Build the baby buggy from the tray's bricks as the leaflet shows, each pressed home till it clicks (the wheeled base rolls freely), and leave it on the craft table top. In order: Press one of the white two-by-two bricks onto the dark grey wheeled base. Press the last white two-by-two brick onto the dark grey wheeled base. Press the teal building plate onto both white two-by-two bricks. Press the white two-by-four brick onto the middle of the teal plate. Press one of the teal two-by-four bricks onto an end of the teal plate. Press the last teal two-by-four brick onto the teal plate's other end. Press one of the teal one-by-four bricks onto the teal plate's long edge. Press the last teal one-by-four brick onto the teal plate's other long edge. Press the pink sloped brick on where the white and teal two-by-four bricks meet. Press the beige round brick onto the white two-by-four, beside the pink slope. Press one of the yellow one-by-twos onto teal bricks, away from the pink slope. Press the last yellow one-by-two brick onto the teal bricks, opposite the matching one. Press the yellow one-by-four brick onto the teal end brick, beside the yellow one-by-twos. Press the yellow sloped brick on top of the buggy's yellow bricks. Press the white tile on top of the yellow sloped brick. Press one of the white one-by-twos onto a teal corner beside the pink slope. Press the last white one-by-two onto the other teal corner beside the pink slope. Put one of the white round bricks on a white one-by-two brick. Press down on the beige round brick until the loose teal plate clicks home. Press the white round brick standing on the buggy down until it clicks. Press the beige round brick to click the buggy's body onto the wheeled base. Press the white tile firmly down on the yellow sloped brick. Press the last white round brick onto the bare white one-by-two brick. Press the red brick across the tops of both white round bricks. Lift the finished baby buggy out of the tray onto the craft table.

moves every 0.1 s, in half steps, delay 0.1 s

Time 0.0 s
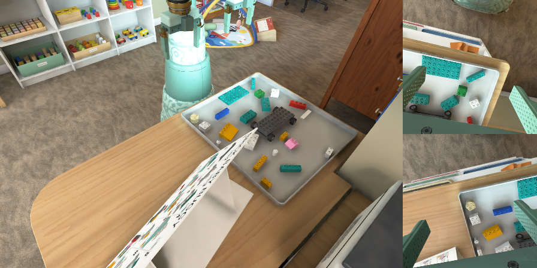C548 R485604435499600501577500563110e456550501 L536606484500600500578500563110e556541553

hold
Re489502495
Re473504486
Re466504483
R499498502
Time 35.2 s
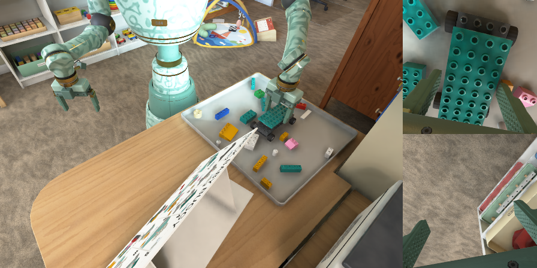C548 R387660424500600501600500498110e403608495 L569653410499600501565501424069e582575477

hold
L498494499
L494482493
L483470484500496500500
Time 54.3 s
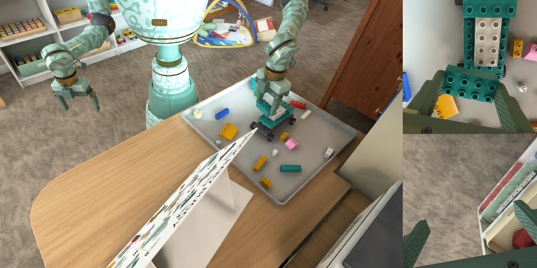C548 R387660425500600501600500498110e403607495 L557640405500600500552500415062e580574473

L515510480500478500500
L508506491
L503502497498498499500
hold
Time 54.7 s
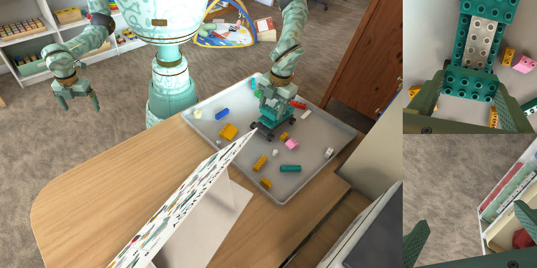C548 R387660425500600501600500498110e403607495 L560642402500600500565500424062e578575471

hold
hold
L496510500
L492520499501500503500
L494526498
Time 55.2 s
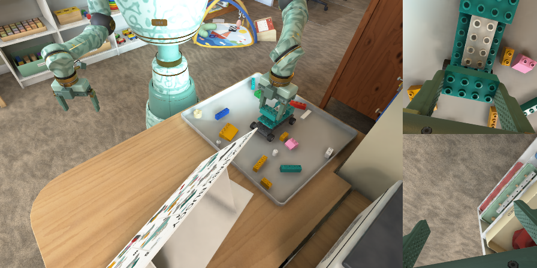C548 R387660425500600501600500498110e403607495 L559643402500600499565499424062e578575471

L500524500
L501518503
L502510501
L503504497
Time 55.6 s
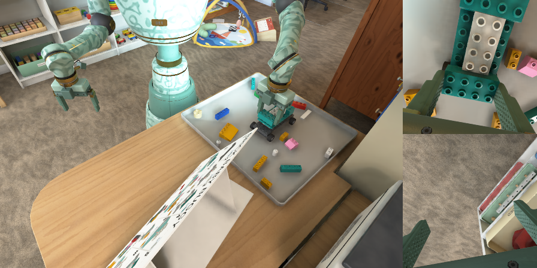C548 R387660425500600501600500498110e403607495 L559648402499600500565501424062e576577470

L504502495
L503506497
L502512501
L501518503
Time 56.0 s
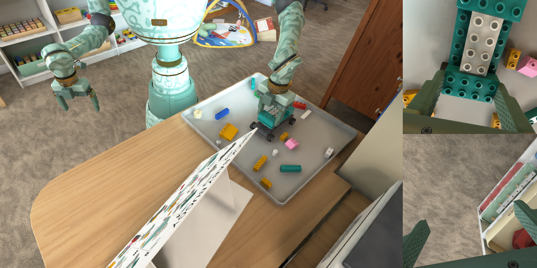C548 R387660425500600501600500498110e403607495 L559648401499600500565501424062e575577470

L498524504
L500530504
L500534504
hold
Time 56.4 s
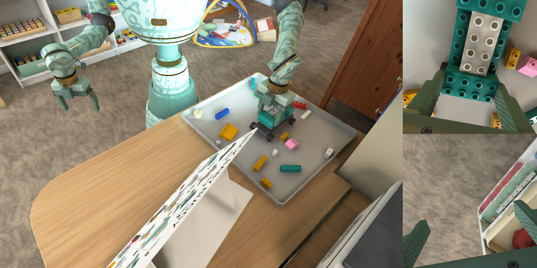C548 R387660425500600501600500498110e403607495 L559648401499600500565501424062e575578469

hold
L502534505
hold
L502532505
